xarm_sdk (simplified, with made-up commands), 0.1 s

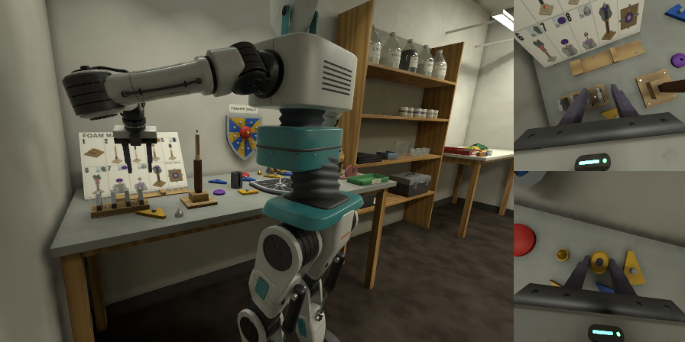R 594 -521 781, 43 -8 -90, -16 -99 1, 48. L 527 316 909, 36 -16 -92, -42 -91 0, 56. Base. Camera -383 644 1100, 67 -71 -21, -72 -69 3
right.set_servo_cartesian([593.6, -521.4, 780.6, 179.7, -25.8, -9.3])
right.set_gripper_position(317)
left.set_servo_cartesian([527.3, 315.9, 909.3, -179.8, -23.0, -25.1])
left.set_gripper_position(372)
base.move(0.0, 0.0, 0.0)

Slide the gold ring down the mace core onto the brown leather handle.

right.set_servo_cartesian([592.9, -516.8, 805.4, 179.6, -25.9, -7.4])
right.set_gripper_position(297)
left.set_servo_cartesian([527.4, 315.9, 909.6, -179.8, -23.0, -25.1])
